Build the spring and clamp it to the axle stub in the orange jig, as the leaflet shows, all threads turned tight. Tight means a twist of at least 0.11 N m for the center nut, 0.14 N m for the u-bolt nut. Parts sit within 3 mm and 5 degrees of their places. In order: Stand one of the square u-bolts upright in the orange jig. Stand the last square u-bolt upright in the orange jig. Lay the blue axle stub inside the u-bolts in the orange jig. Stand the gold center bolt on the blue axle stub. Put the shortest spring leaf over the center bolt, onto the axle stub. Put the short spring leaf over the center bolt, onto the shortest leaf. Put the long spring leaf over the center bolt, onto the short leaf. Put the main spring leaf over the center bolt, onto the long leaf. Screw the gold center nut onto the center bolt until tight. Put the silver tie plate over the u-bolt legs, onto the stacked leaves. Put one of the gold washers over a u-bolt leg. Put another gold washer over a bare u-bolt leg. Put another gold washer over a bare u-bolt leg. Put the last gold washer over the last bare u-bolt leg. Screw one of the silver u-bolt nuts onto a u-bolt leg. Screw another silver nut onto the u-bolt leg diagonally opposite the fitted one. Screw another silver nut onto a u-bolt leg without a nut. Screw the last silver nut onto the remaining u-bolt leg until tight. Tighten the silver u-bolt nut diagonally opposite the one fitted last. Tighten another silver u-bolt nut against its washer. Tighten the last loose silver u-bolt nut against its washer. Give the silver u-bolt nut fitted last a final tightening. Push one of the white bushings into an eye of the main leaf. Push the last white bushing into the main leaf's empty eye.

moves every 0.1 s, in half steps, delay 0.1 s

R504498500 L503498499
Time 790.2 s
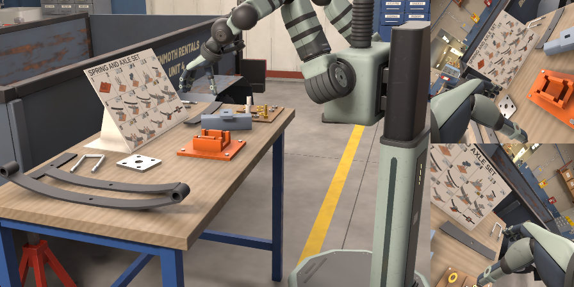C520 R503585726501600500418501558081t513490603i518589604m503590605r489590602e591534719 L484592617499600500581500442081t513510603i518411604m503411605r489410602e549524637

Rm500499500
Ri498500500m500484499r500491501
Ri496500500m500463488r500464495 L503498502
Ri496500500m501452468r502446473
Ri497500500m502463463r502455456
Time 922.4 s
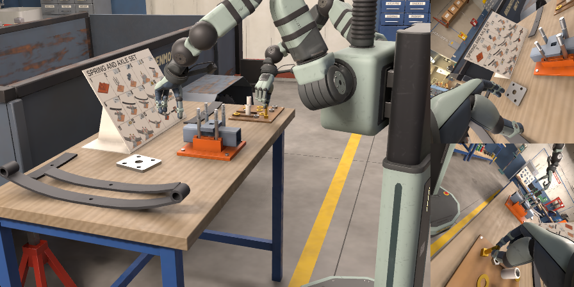C520 R541634718498600496451496413000t513531604i514549605m505537561r491534554e598543715 L464599590499600500563501423067t513500604i519421605m506421605r492466555e533515579

R501492498i500495498r500500498
R501490498t500505499i500494498m500500497r500500498
R503488499r500501498
R504484498t501506498
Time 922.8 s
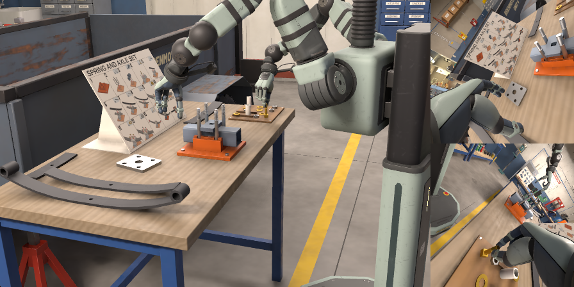C520 R541633718498600496451496413000t513531604i513549605m505537557r491534551e599543715 L464599590499600500563501423067t513500604i519421605m506421605r492466555e533515579

R502478497r500501498
R501472498t501507498
R501472498i501494498m500500499
R503480499
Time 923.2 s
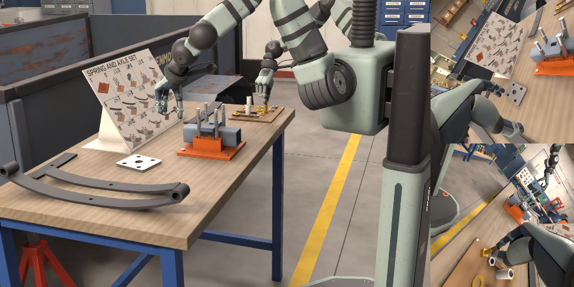C520 R541629718498600496451496413000t513531604i513549605m505537556r491535549e600540714 L464599590499600500563501423067t513500604i519421605m506421605r492466555e533515579

hold
R501496498
R501498498
hold
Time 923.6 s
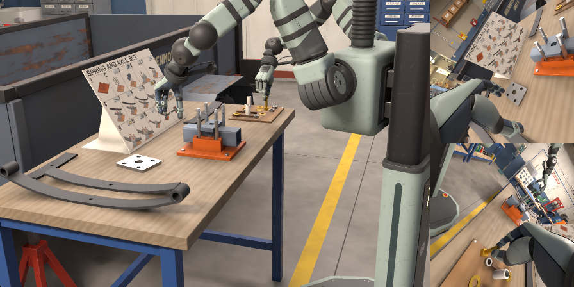C520 R541626718498600496451495413000t513532604i513549605m506537555r491535549e601539713 L464599590499600500563501423067t513500604i519421605m506421605r492466555e533515579

hold
R503480499
R503456499
R501428498
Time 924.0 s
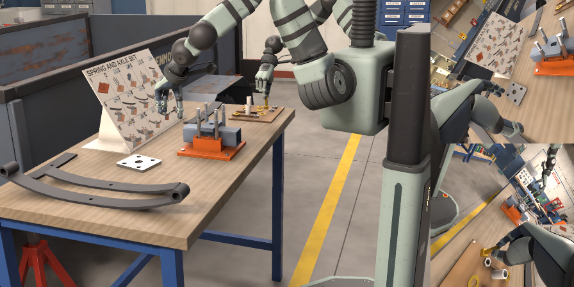C520 R541625718498600496451496413000t513532604i513549605m506537555r491535549e602539713 L464599590499600500563501423067t513500604i519421605m506421605r492466555e533515579

R500412496
R495408490499500497500
R486416477498502496500
R468436453497508498500
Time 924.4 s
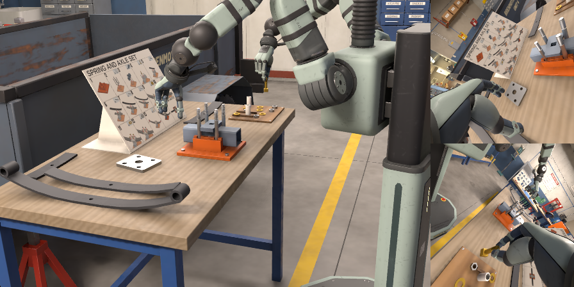C520 R540606716499600496451496413000t513532604i513549605m506537555r491535549e607533710 L465599589499600500563501423067t513500604i519421605m506421605r492466555e533515579

R453456429495512497500
R441474414494512494500e475494484
R437488409493512493500e465500484
R438498408493514493500
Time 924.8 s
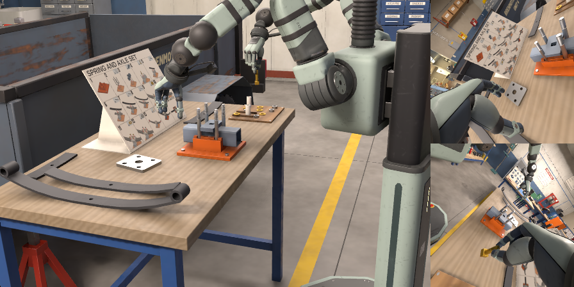C520 R530598701503600492444495417000t513532604i513549605m506537555r491535549e606529706 L464599589499600500563501423067t513500604i519421605m506421605r492466555e533515579

R440500409492514495500
R440500409493514496500
R439498411493514496500
R438498408493514496500
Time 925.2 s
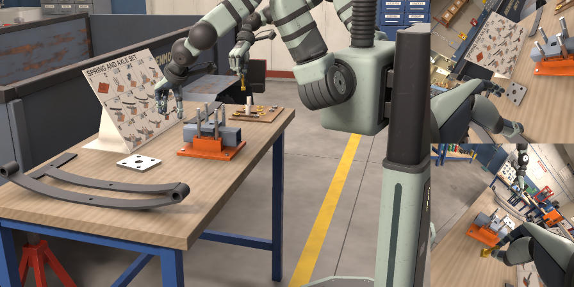C520 R518598684506599487436494423000t513532604i513549605m506537555r491535549e596529701 L464599590499600500563501423067t513500604i519421605m506421605r492466555e533515579

R439498411493514496500
R439498411492514495500
R439498411491514496500
R442504413492514497500
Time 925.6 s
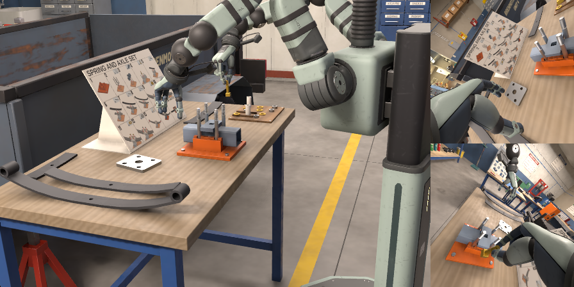C520 R503598662510598480428493431000t513532604i513549605m506537555r491535549e585532694 L464599589499600500563501423067t513500604i519421605m506421605r492466555e533515579

R448512419492512497500
R458530435494510498500
R472546456496506500500
R487550480
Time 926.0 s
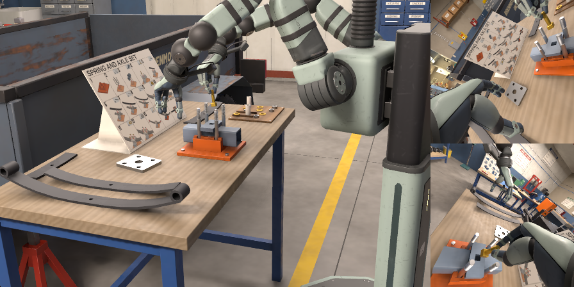C520 R492602646510596475422492438000t513532604i513549605m506537555r491535549e574537686 L464599589499600500563501423067t513500604i519421605m506421605r492466555e533515579

R497542493499502502500
R503528499
R504516500
R504508500
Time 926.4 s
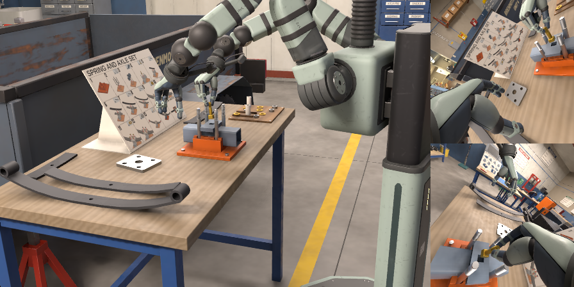C520 R490610644509596474421491439000t513532604i513549605m506537555r491535549e570541685 L464599589499600500563501423067t513500604i519421605m506421605r492466555e533515579

R503504499
hold
R503498502
hold
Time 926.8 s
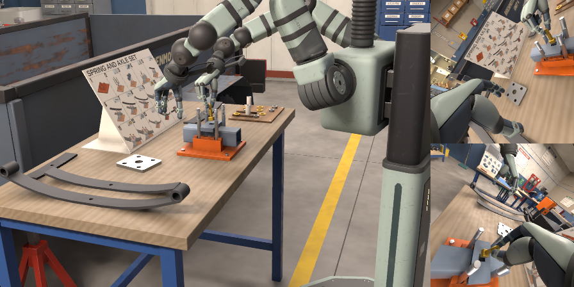C520 R490612644509596474421491439000t513532604i513549605m506537555r491535549e570542685 L464599589499600500563501423067t513500604i519421605m506421605r492466555e533515579

hold
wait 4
R503498502
hold
hold
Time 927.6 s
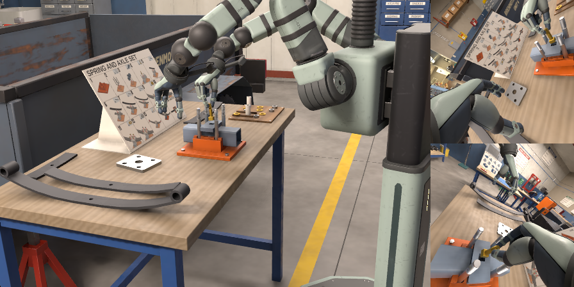C520 R490611645509596474421491439000t513532604i513549605m506537555r491535549e570541685 L464599589499600500563501423067t513500604i519421605m506421605r492466555e533515579

hold
R504500500498500499500
R503504502497500498500
R503504502497500498500
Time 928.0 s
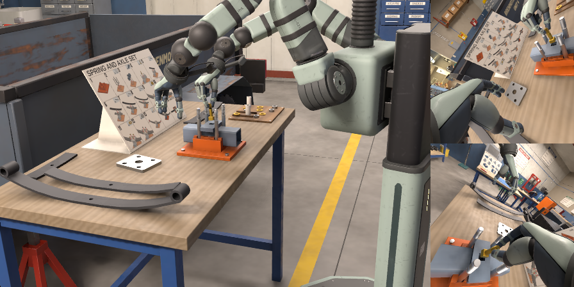C520 R491612645510596474421491439000t513532604i513549605m506537555r491535549e570542686 L464599589499600500563501423067t513500604i519421605m506421605r492466555e533515579

R503504502497502498500
R503504502497502498500
R503504502496500500500
hold
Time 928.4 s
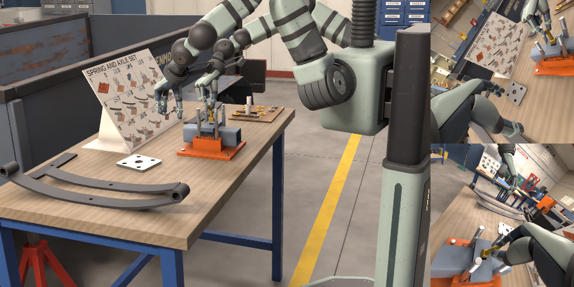C520 R491613645511595471421491440000t513532604i513549605m506537555r491535549e570543687 L464599589499600500563501423067t513500604i519421605m506421605r492466555e533515579

R502500501498500499500
hold
R503498499
hold
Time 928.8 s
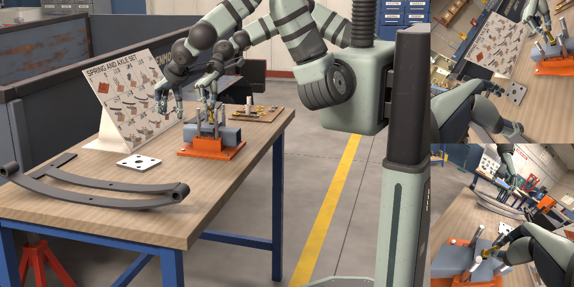C520 R491613645512595470421491440000t513532604i513549605m506537555r491535549e569544688 L464599589499600500563501423067t513500604i519421605m506421605r492466555e533515579

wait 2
R503500499
R503502499
R503504499
hold
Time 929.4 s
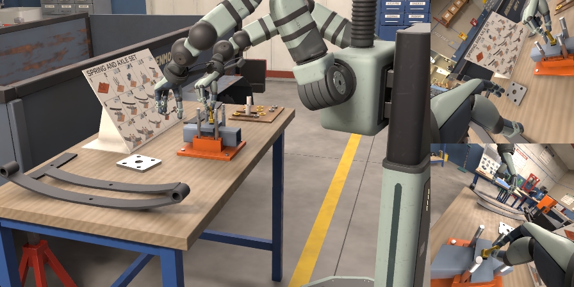C520 R490614645512595470421491440000t513532604i513549605m506537555r491535549e569544687 L464599589499600500563501423067t513500604i519421605m506421605r492466555e533515579

R503502499
R503500502
R501500506
R500498507
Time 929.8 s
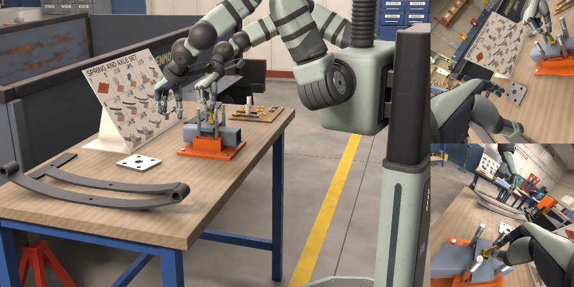C520 R490614645512595470421491440000t513532604i513549605m506537555r491535549e569545687 L464599589499600500563501423067t513500604i519421605m506421605r492466555e533515579

R501498506
R503498499505500503500
R505498496510500506500
R507498493515500507500
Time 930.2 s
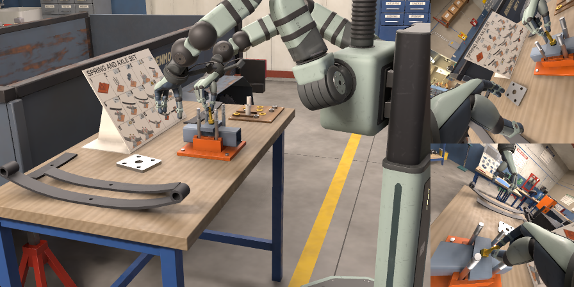C520 R490614646511595471421491440000t513532604i513549605m506537555r491535549e569545687 L464599589499600500563501423067t513500604i519421605m506421605r492466555e533515579

R508498491516500508500
R506498490516500508500
R505498492515500507500
R507498493513500506500
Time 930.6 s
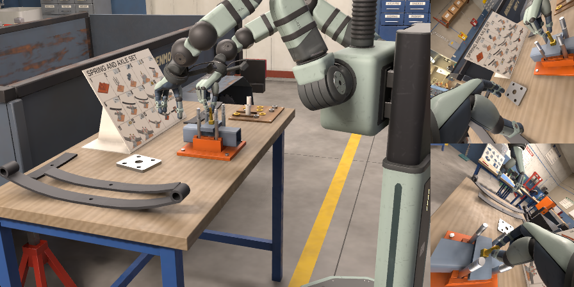C520 R491615644505598483421494439000t513532604i513549605m506537555r491535549e570539682 L464599589499600500563501423067t513500604i519421605m506421605r492466555e533515579

R507498493513500506500
R506500494509500504500
hold
hold
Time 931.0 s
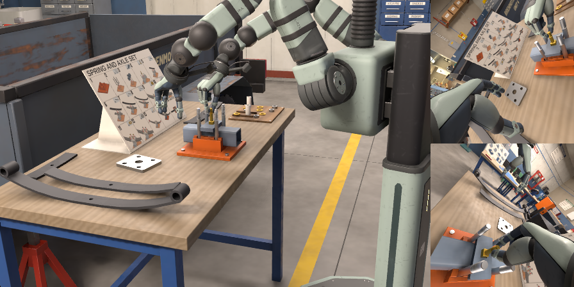C520 R491615643502600491421496438000t513532604i513549605m506537555r491535549e571536677 L464599589499600500563501423067t513500604i519421605m506421605r492466555e533515579

hold
hold
hold
hold
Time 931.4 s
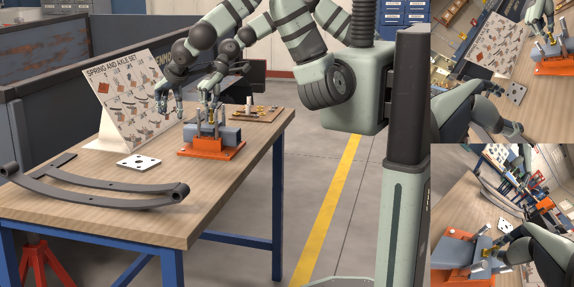C520 R491615643502600491421496438000t513532604i513549605m506537555r491535549e571536677 L464599589499600500563501423067t513500604i519421605m506421605r492466555e533515579

hold
R504502500
R504504500
R503506499
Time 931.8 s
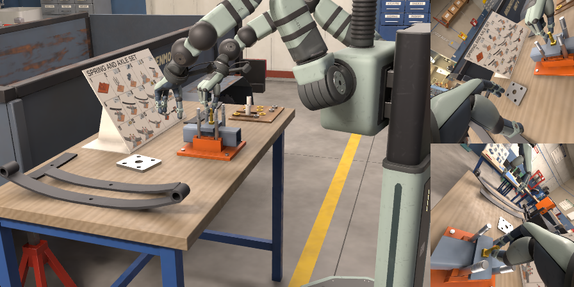C520 R492615643502600491421496438000t513532604i513549605m506537555r491535549e571536677 L464599589499600500563501423067t513500604i519421605m506421605r492466555e533515579

R503504499
R502504501
R503504502
R504502500
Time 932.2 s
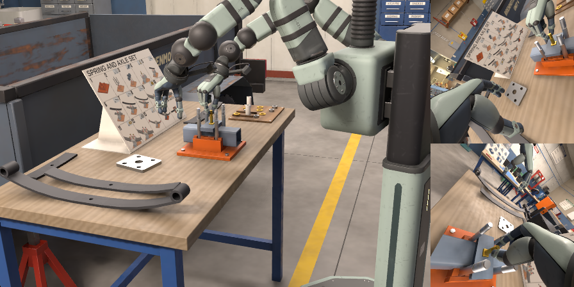C520 R491617643502600491421496438000t513532604i513549605m506537555r491535549e571536677 L464599589499600500563501423067t513500604i519421605m506421605r492466555e533515579

hold
R503498499
hold
hold
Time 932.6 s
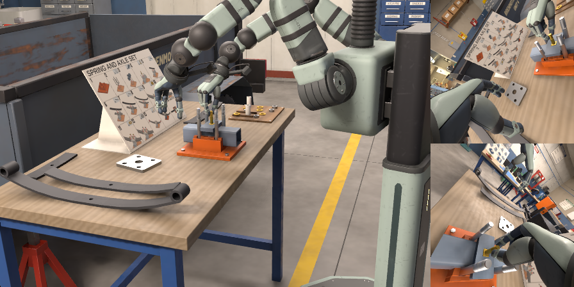C520 R491617643502600491421496438000t513532604i513549605m506537555r491535549e570536677 L464599589499600500563501423067t513500604i519421605m506421605r492466555e533515579

hold
Rt501503499i501497499
Rt499500500i500499500
Rt500499500i500501500
Rt500499500
Ri500501500
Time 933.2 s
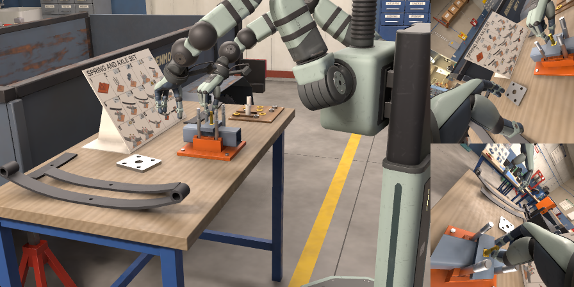C520 R491617643502600491421496438000t513530605i513550606m506537555r491535549e570536677 L464599589499600500563501423067t513500604i519421605m506421605r492466555e533515579

Rt500499500i499502500
Rt500495500i499505500
Rt500494500i499505500m500499503r500499503
Rt500494500m500498504r500499504
Rm500500506r500499505
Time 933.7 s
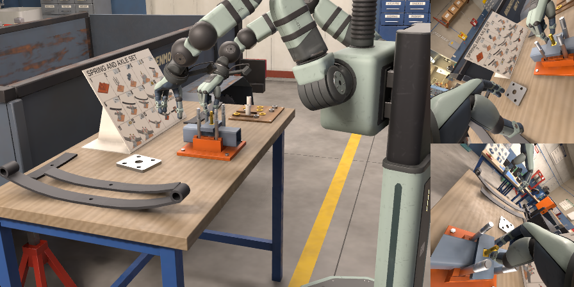C520 R491617643502600491421496438006t513527605i513554605m506537555r491535549e570536677 L464599589499600500563501423067t513500604i519421605m506421605r492466555e533515579

Rr500500504
hold
R503492499m500500502
R503482499
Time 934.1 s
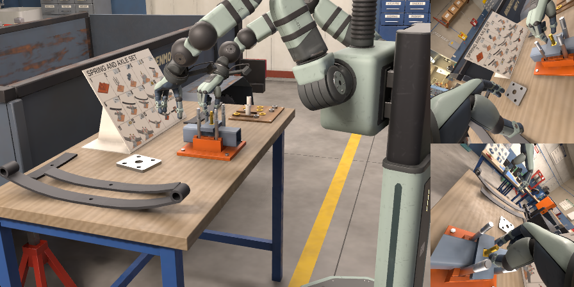C520 R491617643502600491421496438010t512523605i512556606m506537561r491534555e570536677 L464599589499600500563501423067t513500604i519421605m506421605r492466555e533515579

R503466502
R503454502
R503454499
R503464499
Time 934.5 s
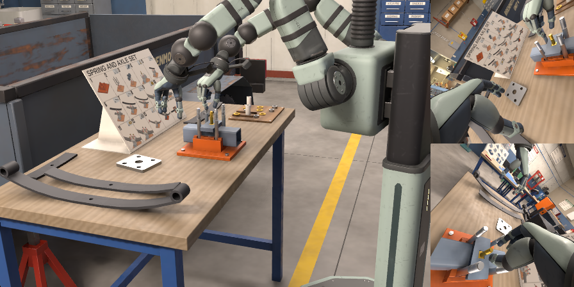C520 R491611643502600491422496438010t512523605i512556606m506536562r491534555e573534677 L464599589499600500563501423067t513500604i519421605m506421605r492466555e533515579

R502476501
hold
hold
hold
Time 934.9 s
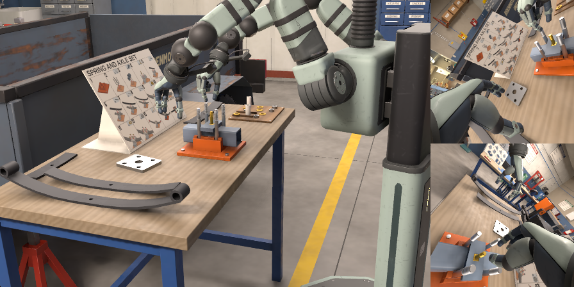C520 R491606643502600491421496438010t512523605i512556606m506536562r491534555e574532677 L464599589499600500563501423067t513500604i519421605m506421605r492466555e533515579

Lm499501500
Lt500502500i499497500m499512498
Lt500506500i496494500m498533484
Lt500509500i494492499m499538468
Lt500508499i495494498m501528463
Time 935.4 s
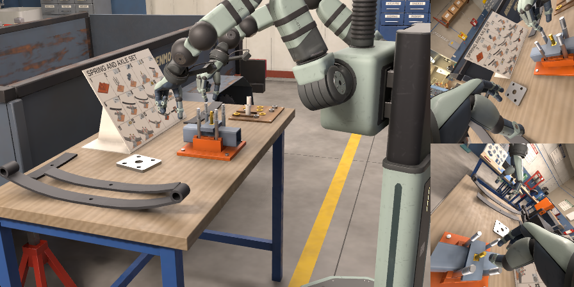C520 R491606643502600491421496438010t512523605i512556606m506536562r491534555e574532677 L464599589499600500563501423062t513504604i517416605m504443598r492466555e533515579

Lt500505499m501513475
Lm501504489
Lm500502494
hold
